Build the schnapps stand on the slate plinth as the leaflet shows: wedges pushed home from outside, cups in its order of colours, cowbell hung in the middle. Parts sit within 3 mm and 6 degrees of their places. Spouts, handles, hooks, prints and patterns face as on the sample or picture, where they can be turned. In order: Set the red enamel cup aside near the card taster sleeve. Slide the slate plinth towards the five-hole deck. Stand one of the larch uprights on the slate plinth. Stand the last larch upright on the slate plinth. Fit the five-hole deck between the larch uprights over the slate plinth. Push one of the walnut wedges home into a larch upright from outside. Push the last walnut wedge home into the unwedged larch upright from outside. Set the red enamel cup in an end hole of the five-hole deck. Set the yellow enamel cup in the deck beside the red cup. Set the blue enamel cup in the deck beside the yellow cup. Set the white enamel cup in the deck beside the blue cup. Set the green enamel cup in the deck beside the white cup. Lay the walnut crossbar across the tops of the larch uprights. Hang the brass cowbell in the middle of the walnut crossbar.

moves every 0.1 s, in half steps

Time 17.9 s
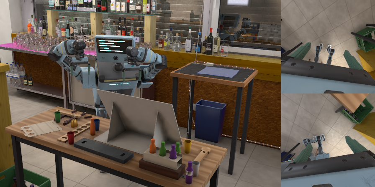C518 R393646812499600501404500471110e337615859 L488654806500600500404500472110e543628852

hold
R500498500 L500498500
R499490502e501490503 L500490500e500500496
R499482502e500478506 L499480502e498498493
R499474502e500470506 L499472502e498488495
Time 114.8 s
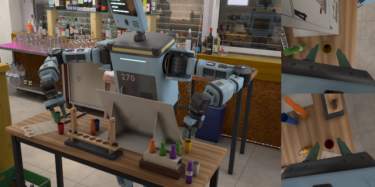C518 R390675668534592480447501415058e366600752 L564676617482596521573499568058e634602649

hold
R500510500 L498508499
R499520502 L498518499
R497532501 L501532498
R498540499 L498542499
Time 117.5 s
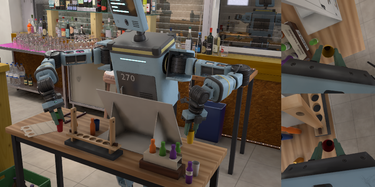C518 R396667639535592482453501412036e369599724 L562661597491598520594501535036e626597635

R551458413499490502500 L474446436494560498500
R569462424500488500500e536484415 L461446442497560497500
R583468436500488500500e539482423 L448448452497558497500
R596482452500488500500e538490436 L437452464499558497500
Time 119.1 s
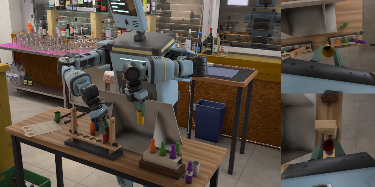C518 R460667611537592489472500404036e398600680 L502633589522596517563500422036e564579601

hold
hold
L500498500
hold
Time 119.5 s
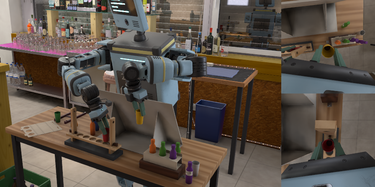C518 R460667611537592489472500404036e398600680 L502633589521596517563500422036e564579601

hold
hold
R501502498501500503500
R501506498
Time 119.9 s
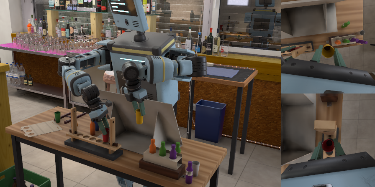C518 R460667611536593490472500404036e399599680 L502633589521596517563500422036e564579601

R503514499
R500522500
R500530500
R500536500
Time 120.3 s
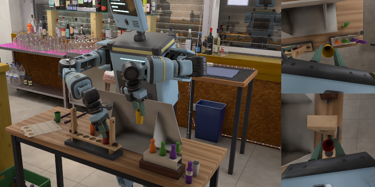C518 R460672611536593490472501404036e400602679 L502633589521596517563500422036e564579601

R500540500
R500538500e509514495
R500526500e506508496
R500514500 L500500500
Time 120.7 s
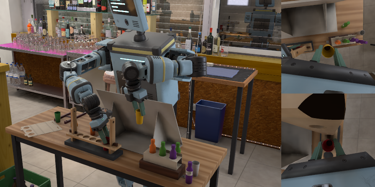C518 R460679611536593490472500404036e401606679 L502633589521596517563500422036e564579601

R500508500
hold
R499504502502500501500
hold
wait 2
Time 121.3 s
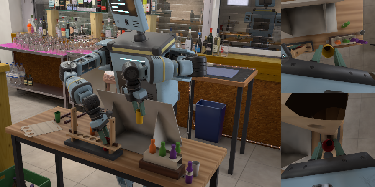C518 R460680611536593490472500404036e401606679 L502633589521596517563500422036e564579601

R499504502502500501515
hold
R500504500
hold
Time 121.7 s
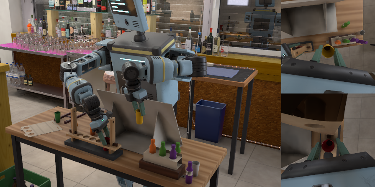C518 R460680611536593490472501404051e401607679 L501633589521596517563500422036e564579601

R500490500 L500494500
R500476500 L499484502500502500500
R494462504 L492482514500504500500
R487452512500498500500 L481490533500510500500
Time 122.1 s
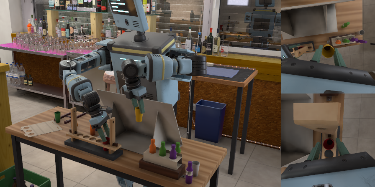C518 R460674612536593490472501404051e400604679 L500630591521596516561500421036e564578601

R466446527499494502500 L466504553500520500500
R440446549499488504500e444458545 L456520569499532502500
R424450569499480504508e433458562 L446530578499542502500
R418454582500472506500e431466572 L441532578500546500500
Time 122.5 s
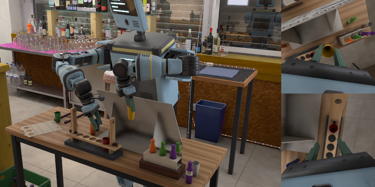C518 R446663624534594493483499401059e389596689 L490635606524597509538500407036e555578601

R419460591500466506500e438474577 L435534571500546500500e422504506
R425466597500464506500e442476582 L430538563501546498500
R438472604500464506500e449480585 L422540547501542498500
R449488618502464505500e455490588 L415552531501536498500
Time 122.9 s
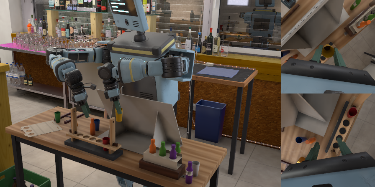C518 R431656646531595501509498400059e375591707 L474644618528596501505500400036e536580603

R465498622502462505500e462494586 L410556510500524500500
R483512625502460505500e469502580 L412564495500512500500
R504526622503462503500e478510567 L420568486500504500500
R523540612503464503500e485516548 L434572483
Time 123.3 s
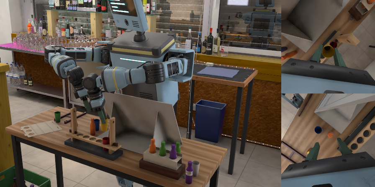C518 R429659672526596510537499407059e368591724 L455658617529596499496500400036e517589610

R539556593503472503500e494526521 L455564484
R548568564502484501500e501534492 L478548489
R544564536501492498500 L494526493
R526550517 L501514496
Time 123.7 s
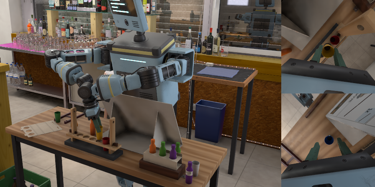C518 R438673684525596514547500412059e368597725 L451667616529596499496500400036e510596613

R511530504 L499498497
hold
hold
hold
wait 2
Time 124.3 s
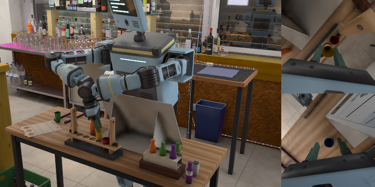C518 R439675685525596514547500412059e368600724 L451667616528596499496500400036e510596613

Le499492502
L500500500e496478505
L500500500e491468507
R500502500 Le490468509
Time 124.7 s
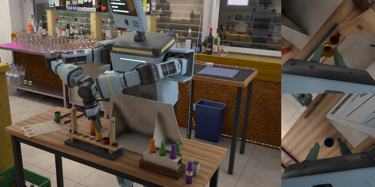C518 R439675685525596514547500412059e368599724 L451667616528596499496500400036e509592614

hold
hold
Le497496501
L500500500
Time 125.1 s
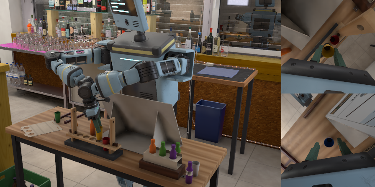C518 R439675685525596514547500412059e369599724 L451667615528596499496500400036e508590615

hold
hold
L500502500
L502508501501500498500
L502514501
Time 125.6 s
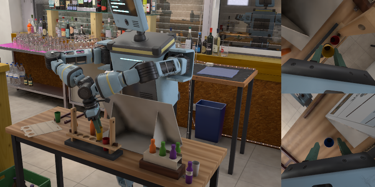C518 R439675685525596513547500412059e369599724 L451668616529596499497500400036e508590615

L500520500
L500530500
L500538500
L500540500
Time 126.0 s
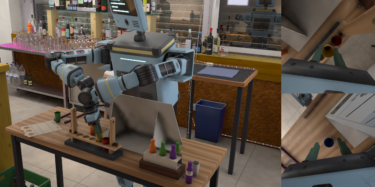C518 R439675685525596513547500412059e369599724 L451675616529596499496500400036e507594616

L500538500
L500528500
L500516500
hold
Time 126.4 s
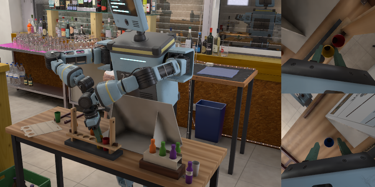C518 R439675685525596513547500412059e369599724 L451680616529596499496500400036e506598617

hold
hold
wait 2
L500504500500498500514
hold
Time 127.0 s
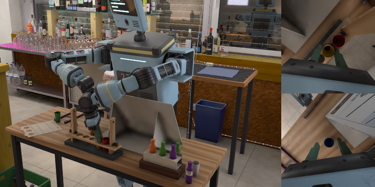C518 R439675685525596514547500412059e369599724 L451681616529596499497500400048e506598617

hold
hold
R496498505 L500492500
R490494515 L500480500
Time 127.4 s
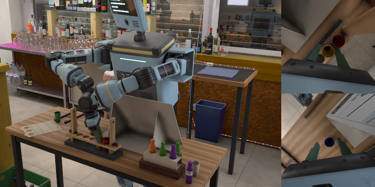C518 R438675685525596513547500412059e368599725 L451679616529596499497500400050e506598617

R490490513 L501456496
R500486500 L504430491
R508494490 L511410483
R509510488 L520396471
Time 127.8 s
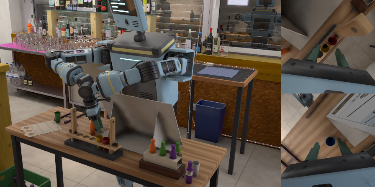C518 R438673686525596513547500412059e368598726 L452666614529596499497500400050e510589614

R506516491 L531396465
R501510496 L542402465e548436482
L555418470
L564444478
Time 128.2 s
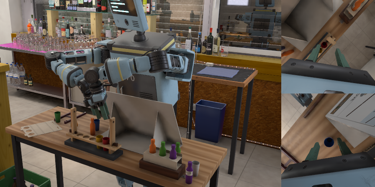C518 R439675685525596513547500412059e368600724 L463643606529596499497500400050e521576610

L576478481
L588508479
L591530476
L584542473
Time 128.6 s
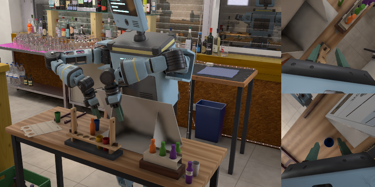C518 R439675685525596513547500412059e368600724 L482646601529596499497500400050e538573604

L563540477
L541530484e533506493
L519518490
L506506496
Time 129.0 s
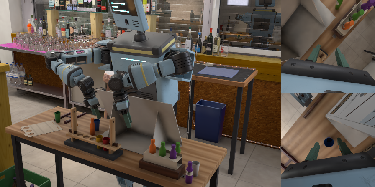C518 R439675685525596513547500412059e369599724 L489652598529596499497500400050e547575602

hold
hold
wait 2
R500508500
R501518498501498503500
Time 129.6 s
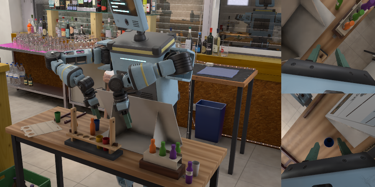C518 R439676685525596513547500412059e369600724 L489652598529596499497500400050e547576602

R501532498
R501542498
R500536500
R500524500
